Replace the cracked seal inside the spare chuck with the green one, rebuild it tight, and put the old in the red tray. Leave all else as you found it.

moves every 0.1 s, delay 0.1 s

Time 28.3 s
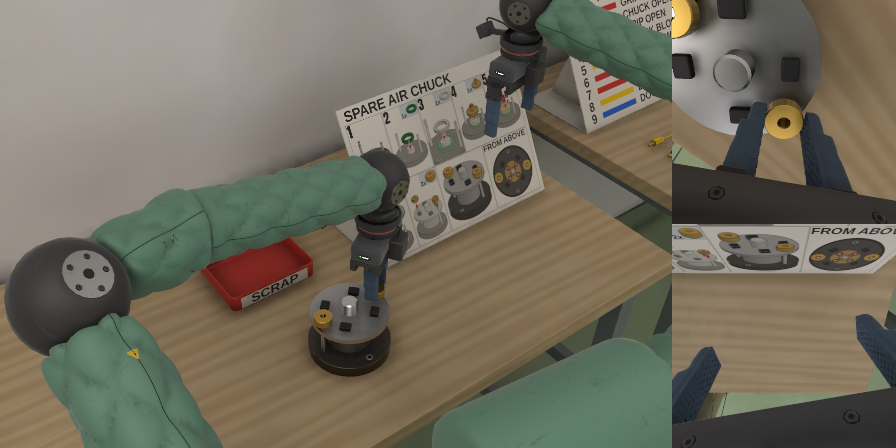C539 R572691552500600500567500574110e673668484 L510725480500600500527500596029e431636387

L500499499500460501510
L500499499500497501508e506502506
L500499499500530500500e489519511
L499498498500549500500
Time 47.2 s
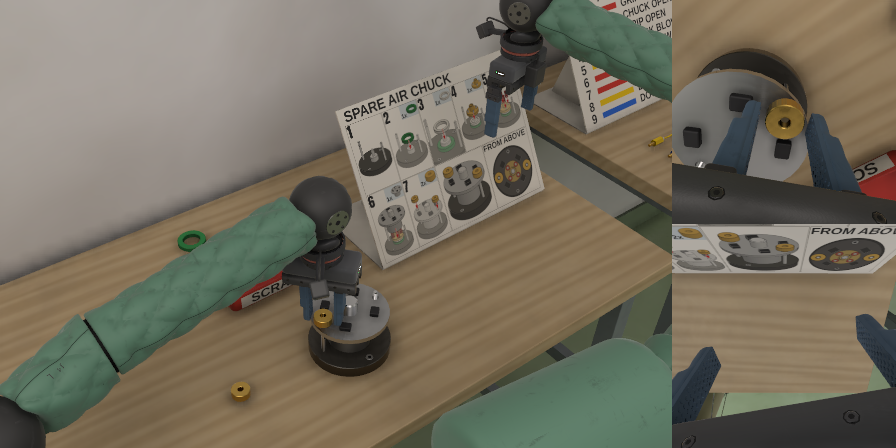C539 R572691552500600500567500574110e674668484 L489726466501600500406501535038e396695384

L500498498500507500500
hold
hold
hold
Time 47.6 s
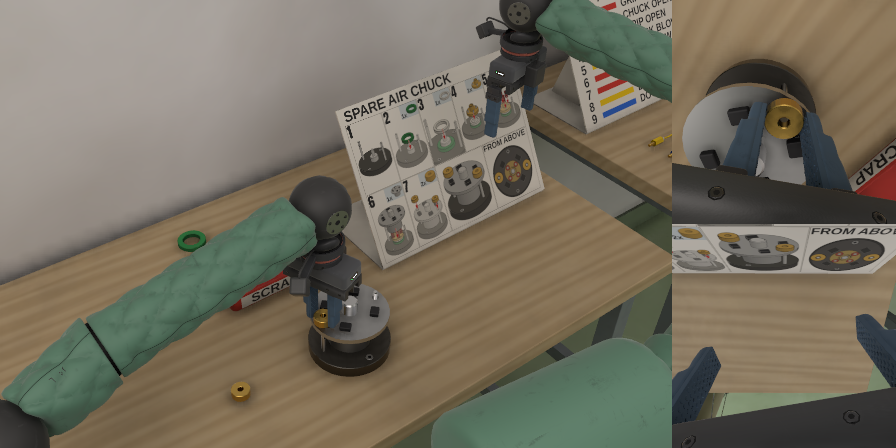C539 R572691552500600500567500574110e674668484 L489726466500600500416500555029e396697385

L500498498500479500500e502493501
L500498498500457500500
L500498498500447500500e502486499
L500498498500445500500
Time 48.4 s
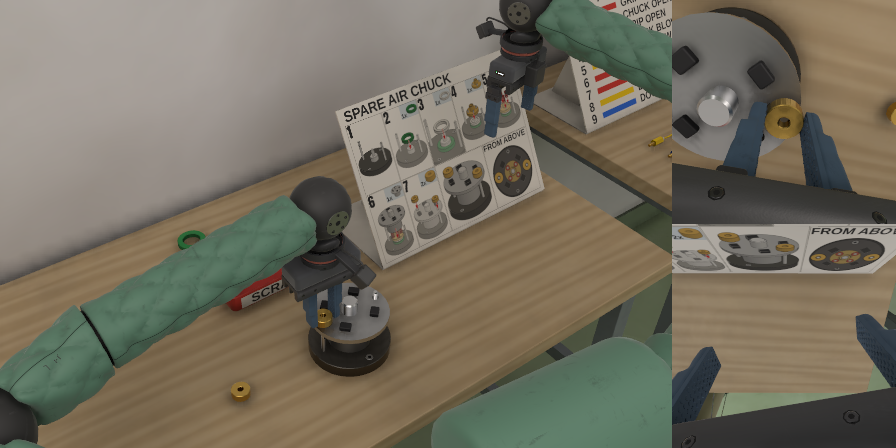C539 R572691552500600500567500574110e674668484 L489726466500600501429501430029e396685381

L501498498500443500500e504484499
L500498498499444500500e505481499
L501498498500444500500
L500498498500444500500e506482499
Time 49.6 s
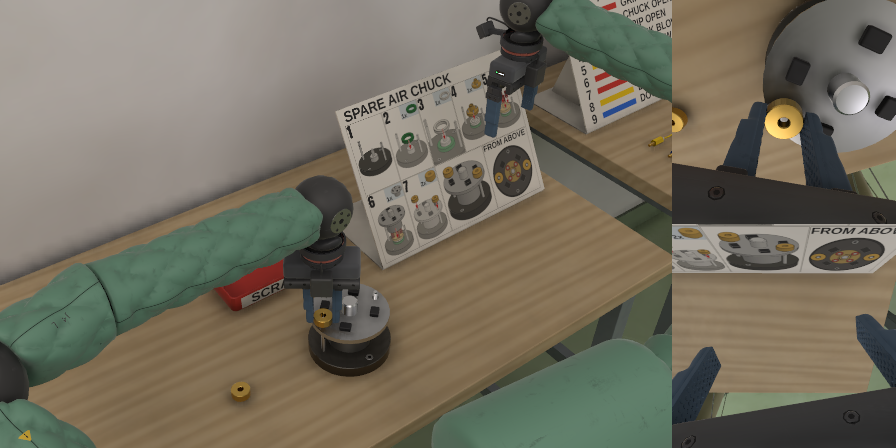C539 R572691552500600500567500574110e673668484 L489726466500600500600500507029e402658375

L500498499500441500500e516473498
L500498499501442500500
L500498498501442501500e519471497
L500498498500441501500
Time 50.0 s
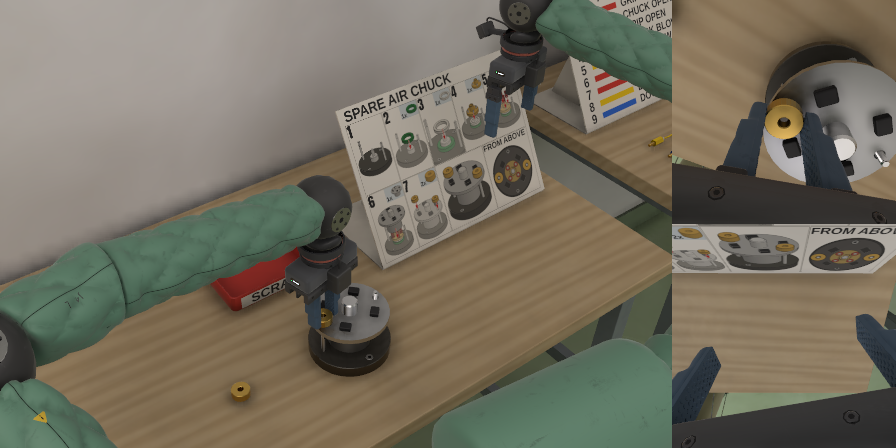C539 R572691552500600500567500574110e673668484 L489726466500600500558500582029e408646372

L500498498500442500500e524470498
L500498498500445500500
L500498498500461501510
L500498498500497501509e505501506
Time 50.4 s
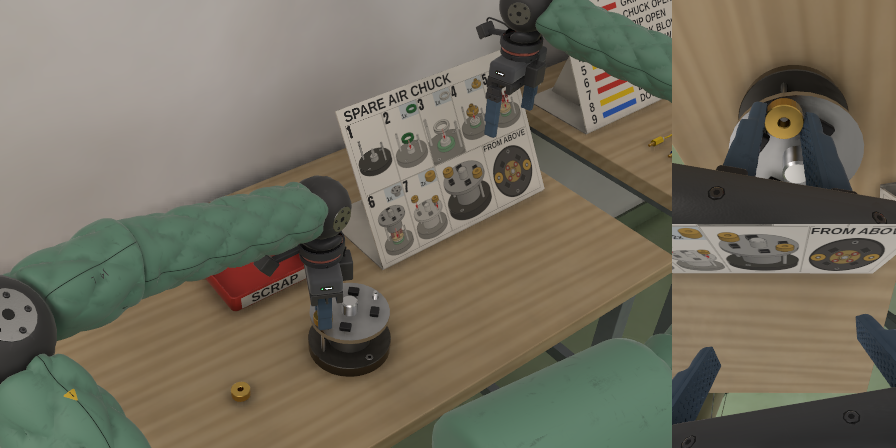C539 R572691552500600500567500574110e673668484 L489726466501600500478500598029e417632368

L500498498500530500500e490519510
L500498498500548500500
L500498499500556500500e480535514
L500499499500560500500
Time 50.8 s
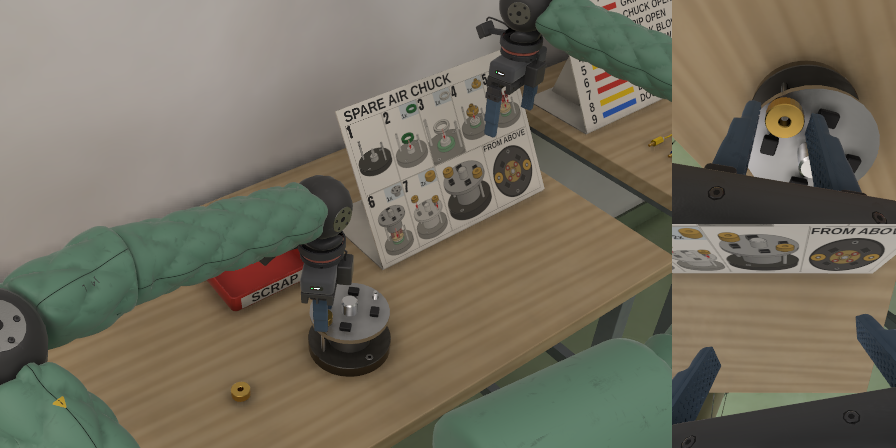C539 R572691552500600500567500574110e673668484 L489726466500600500524500597038e414636369

L501499499500560500500e483535514
L500499499500558500500
L500499498500558500500e488532513
L500499498500556500500
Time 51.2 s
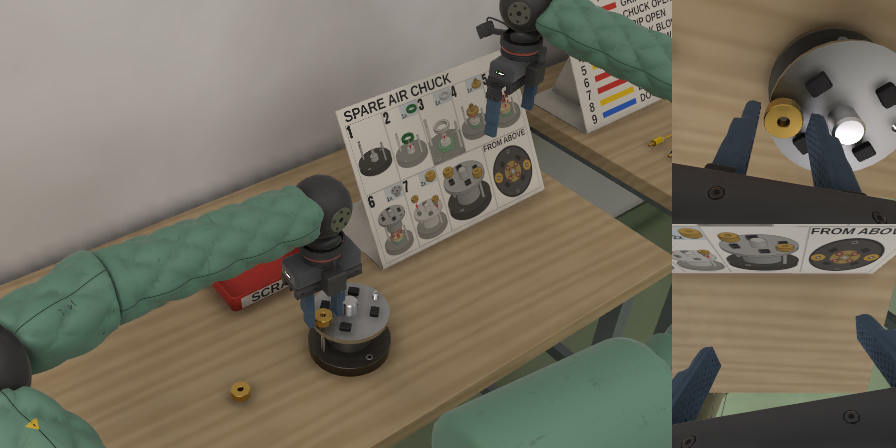C539 R572691552500600500567500574110e674668484 L489726466500600500591500542038e405651373

L500498499500557500500e492529512
L500499499500557500500
L500499498500556500500e494527511
L500499498501554500500
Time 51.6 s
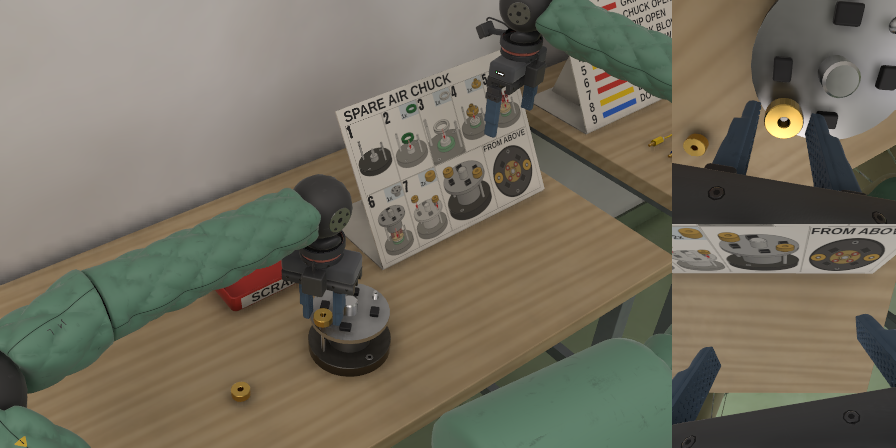C539 R572691552500600500567500574110e673668484 L489726466500600500591500458038e401663376

L501499499501555500500e496525510
L501499499500556500500
L500499499500555501500e498525511
L500499498500556500500e498523509
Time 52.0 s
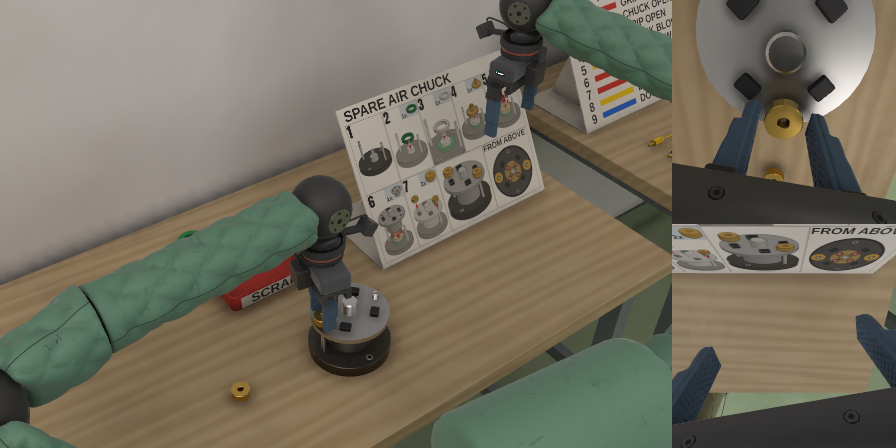C539 R572691552500600500567500574110e674668484 L489726466500600500530500405038e398673378

L500498498500557500500
L500499499501555500500e499522509
L500499499500556500500
L500499498500555500500e501520509
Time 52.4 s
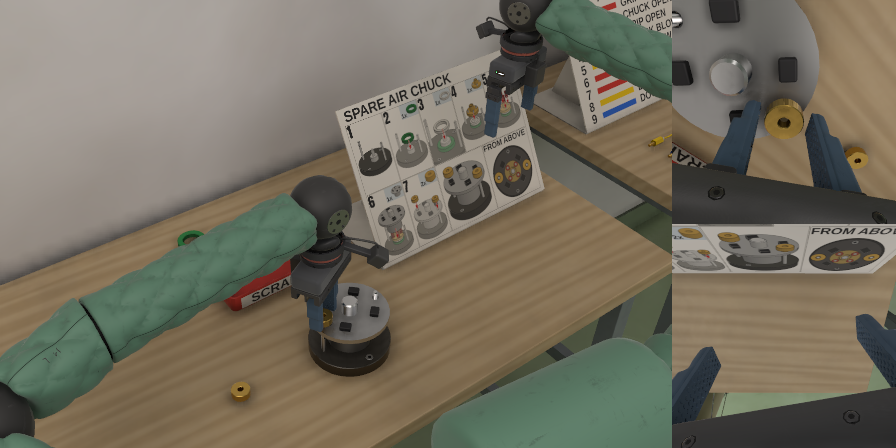C539 R572691552500600500567500574110e674668484 L489726466500600500448500415038e396682381

L501499498500556500500
L501498499501556500500e501520508
L500499499501556500500
L500499498500556500500e502518508
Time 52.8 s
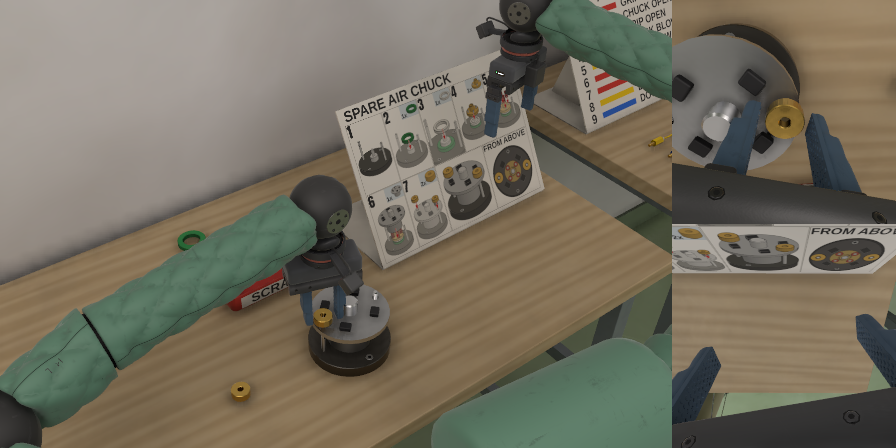C539 R572691552500600500567500574110e674668484 L489726466500600500402501482038e396690383

L500499498500556500500
L500498499500547500481
L501499499500524500500
L500499499500507500500
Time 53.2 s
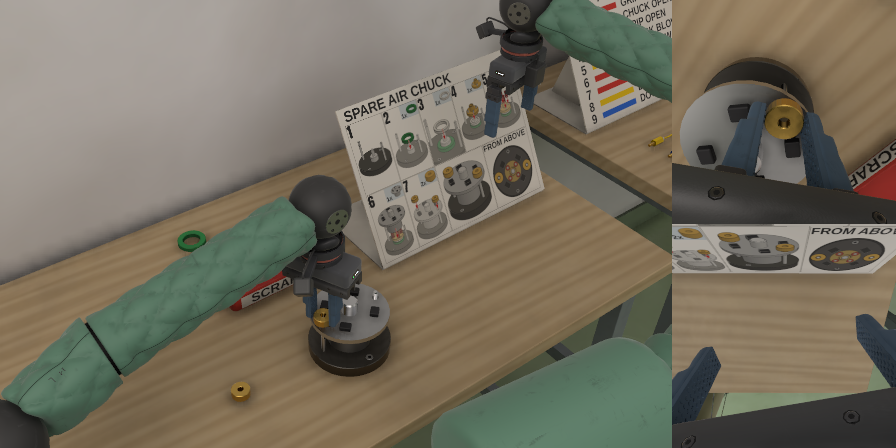C539 R572691552500600500567500574110e674668484 L489726466500600500415501553029e396697385

Le502498502
hold
hold
hold
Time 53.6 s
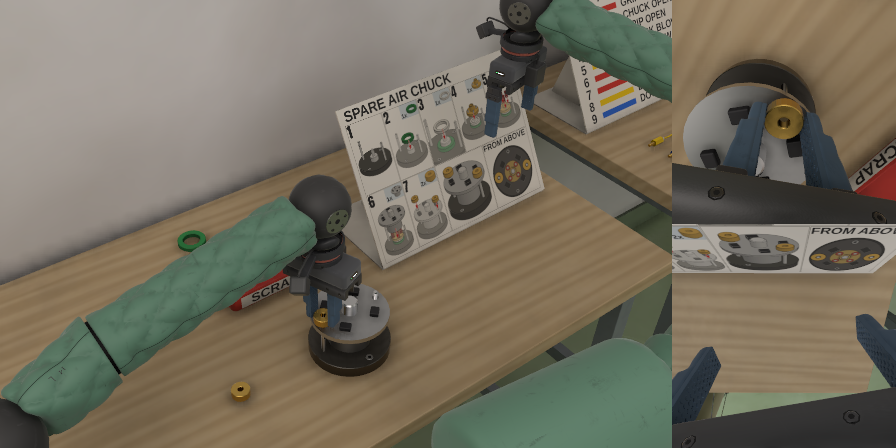C539 R572691552500600500567500574110e674668484 L489726466500600500416501555029e396696385

L501499498500479500500
L501498498500457500500
L501498498500448500500e502487499
L501498498500445500500
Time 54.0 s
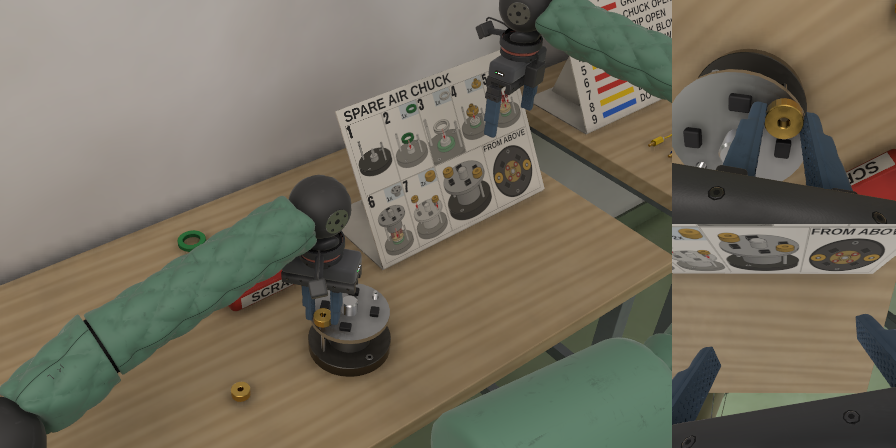C539 R572691552500600500567500574110e674668484 L489726466501600500401501516029e396694384

L500498498500444500500
L500498499500444500500e503485499
L500498499500444500500
L500498499500445500500e504484499
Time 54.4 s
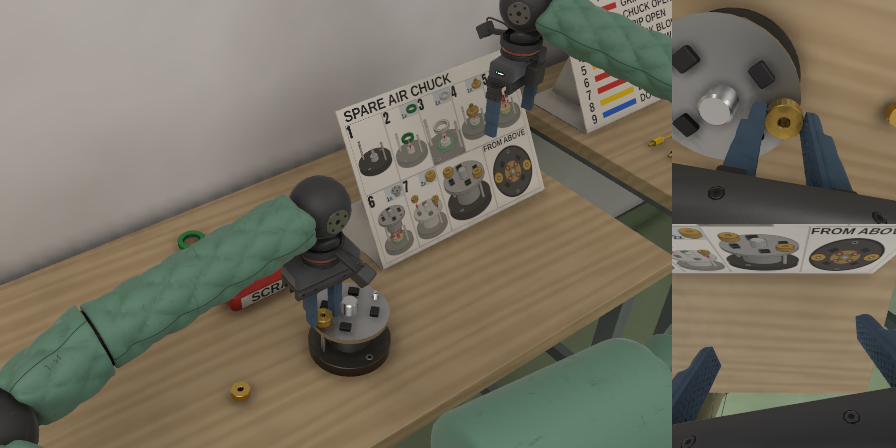C539 R572691552500600500567500574110e674669484 L489726466501600500422501438029e396687382

L500498499500443500500
L500498498500443500500e505482499
L500498498500443500500
L500498498500445500500e506481499
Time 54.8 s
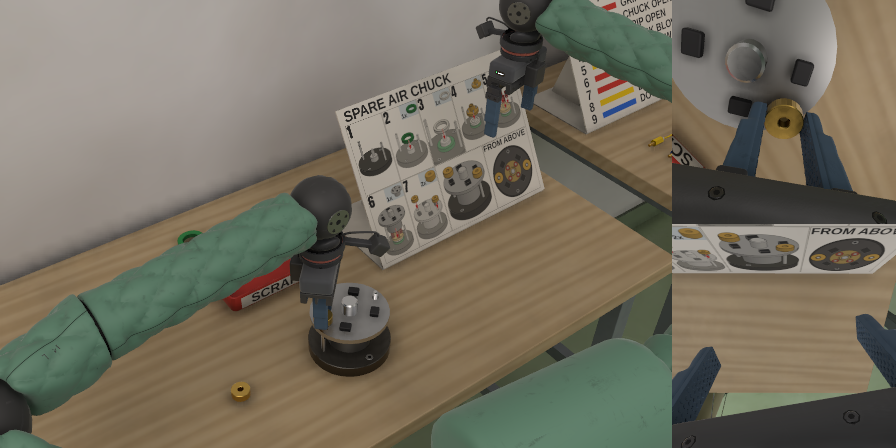C539 R572691552500600500567500574110e674668484 L489726466500600501495501400029e397679380

L500498498499444500500
L500498498499445500500e508481500
L500498498499445500500
L500498498500444500500e510478499
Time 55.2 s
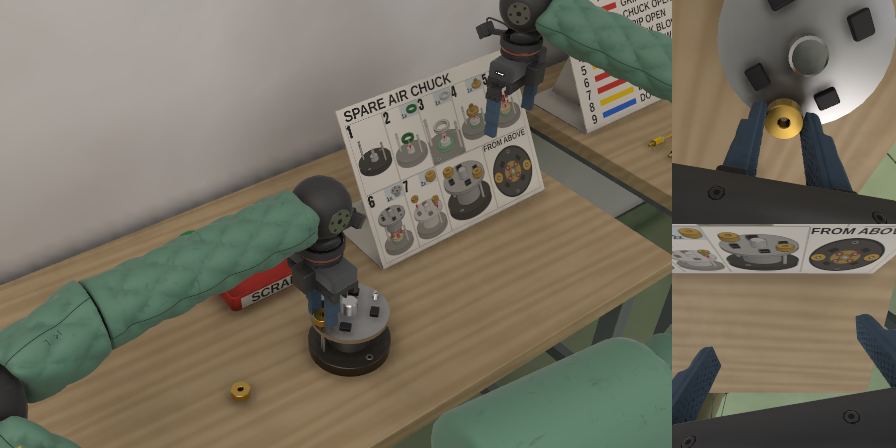C539 R572691552500600500567500574110e674668484 L489726466500600500578500438029e399667377

L500498498500443500500
L500498498500444500500e511478499
L500498498500444500500
L500498498500444500500e514476499
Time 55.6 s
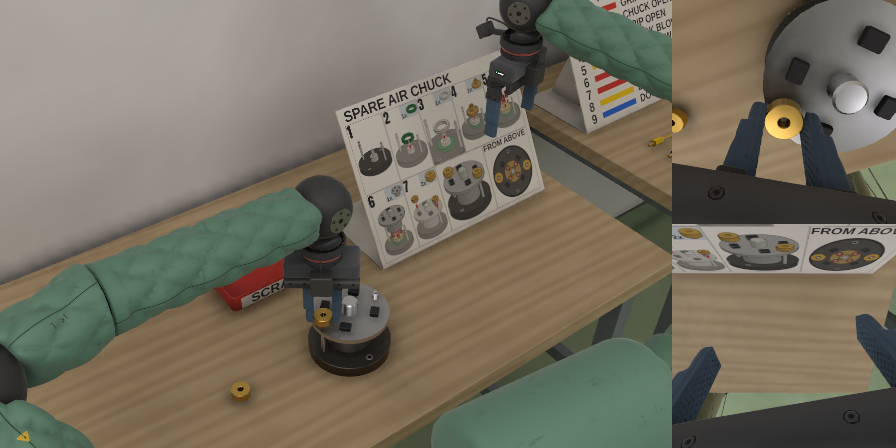C539 R572691552500600500567500574110e674668484 L489726466500600500600500508029e402659375

L500498498500444500500
L501498498500442500500e517473498
L501498498500442500500
L501498498500441500500e521471498
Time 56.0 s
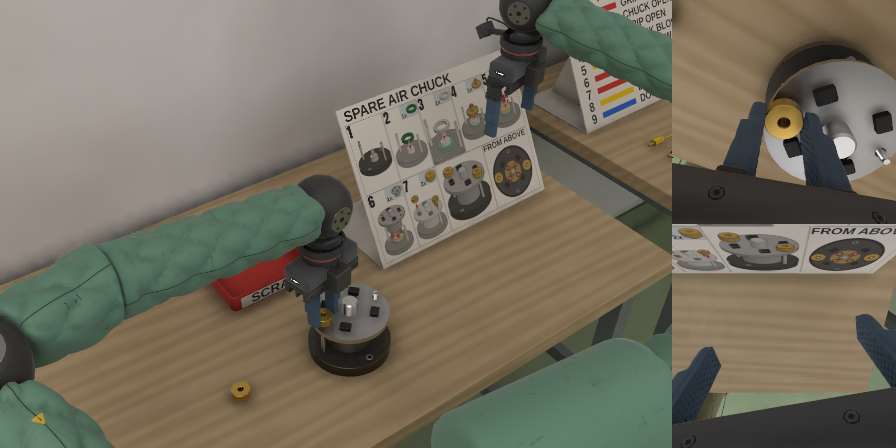C539 R572691552500600500567500574110e673668484 L489725466500600500559500581029e408647372

L500498498500443500500
L501498498500445500500e524472499
L500498498500457500510
L501498498500493501509
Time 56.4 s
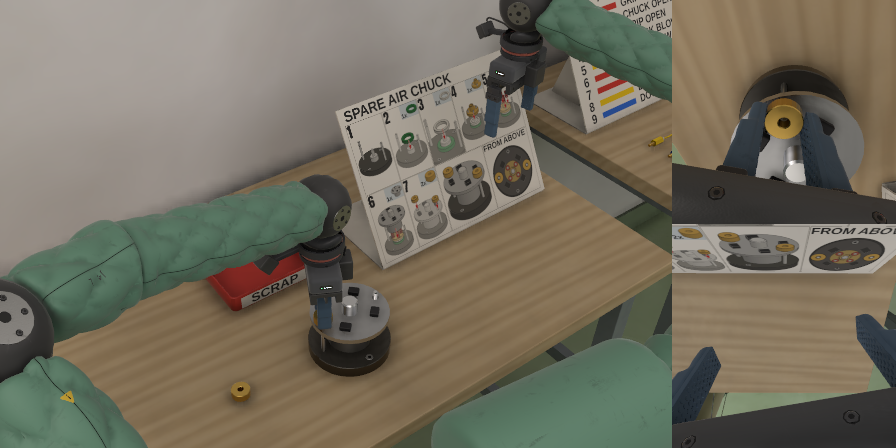C539 R572691552500600500567500574110e673668484 L489725466501600500479500598029e416633368

L500498498500528501500e490519510
L499499499500548500500e481530512
L499499499500556500500
L500499498500559500500e481536514
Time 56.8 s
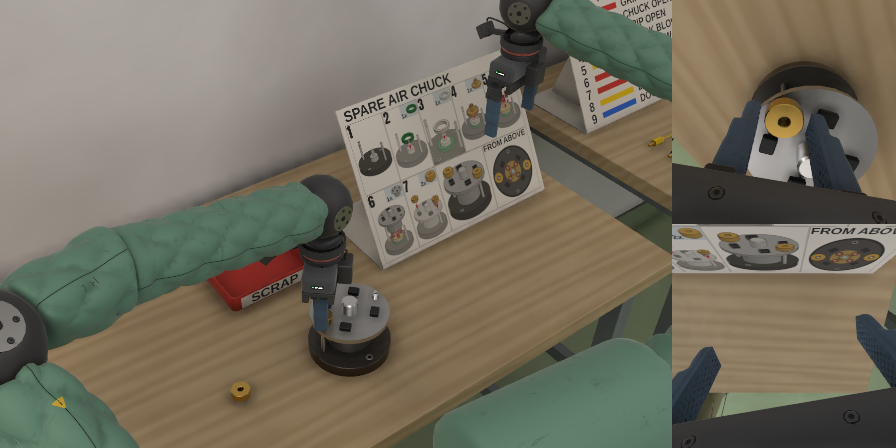C539 R572691552500600500567500574110e673668484 L489725466500600500522500598038e414637369

L501499498500559500500
L501499499500559500500e487534514
L500499499500559500500
L500499499500557500500e490530512
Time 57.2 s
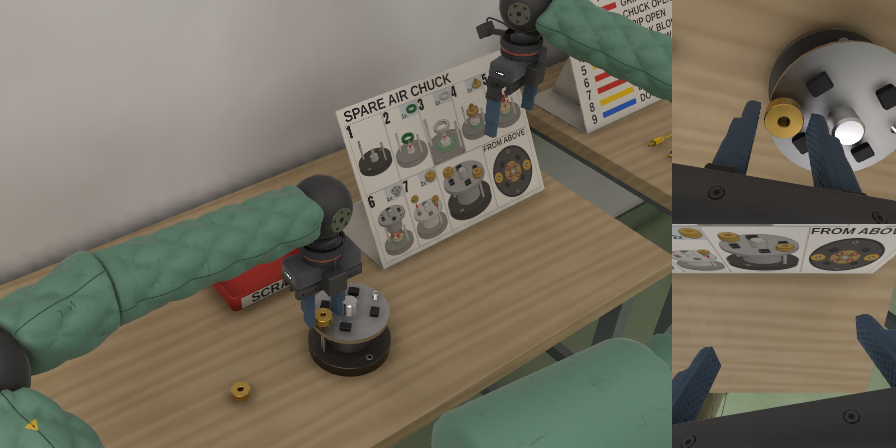C539 R572691552500600500567500574110e674668484 L489725466500600500590500543038e405651373

L500499498500556500500
L500498498500555500500e494527511
L500499499500555500500
L501499499500556500500e495527511
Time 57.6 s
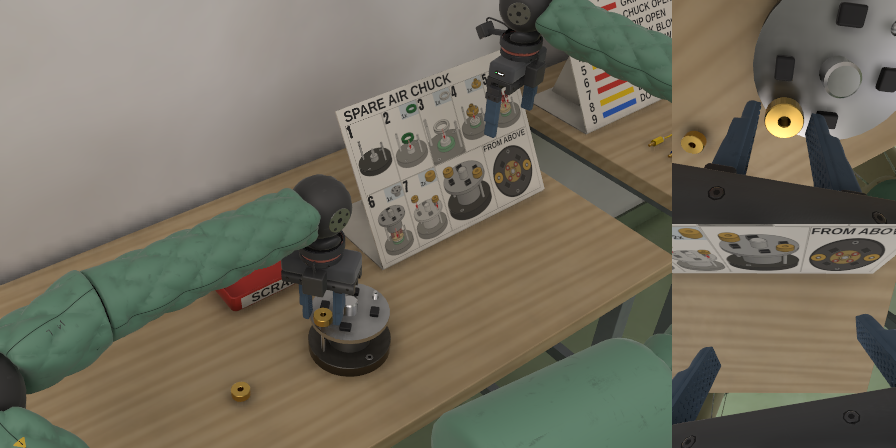C539 R572691552500600500567500574110e674668484 L489725466500600500592500461038e400663375

L501499499500556500500
L500499498500556500500e497524510
L500499498501555500500
L500498499501555500500e498523509
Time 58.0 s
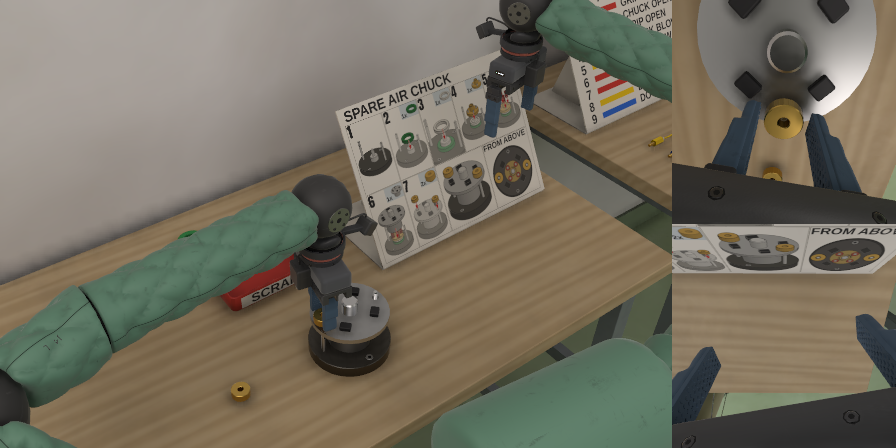C539 R572691552500600500567500574110e674668484 L489725466500600500532500405038e398673378

L500499499500557501500
L500499499500556501500e500521510
L501499498500556500500
L500499498500556500500e500521508
